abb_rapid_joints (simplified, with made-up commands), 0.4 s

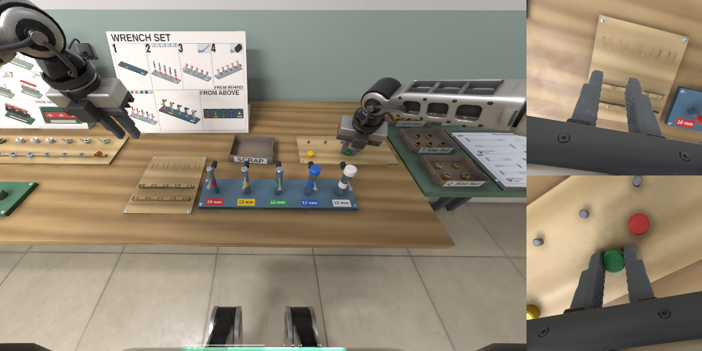R joints 92 42 -110 83 -100 63 -118, 559 -267 21, 25 -7 -97, -29 -96 0, 22. L joints 112 63 -108 104 -88 79 -141, 473 312 156, 21 -1 -98, -1 -100 0, 25. Torso joints 357. Base. Head 0 50. Camera 117 0 426, 64 0 -77, 0 -100 0
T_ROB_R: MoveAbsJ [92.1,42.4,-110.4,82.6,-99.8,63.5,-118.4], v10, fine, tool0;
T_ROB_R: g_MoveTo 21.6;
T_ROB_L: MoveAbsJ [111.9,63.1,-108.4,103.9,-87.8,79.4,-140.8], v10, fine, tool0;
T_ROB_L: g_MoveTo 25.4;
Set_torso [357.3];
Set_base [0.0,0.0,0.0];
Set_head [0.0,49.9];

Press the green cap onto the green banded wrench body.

T_ROB_R: MoveAbsJ [99.1,42.5,-110.5,91.4,-97.9,69.3,-111.8], v200, fine, tool0;
T_ROB_R: g_MoveTo 0.3;
T_ROB_L: MoveAbsJ [112.0,63.1,-108.4,103.9,-87.7,79.5,-140.8], v10, fine, tool0;
Set_torso [356.4];
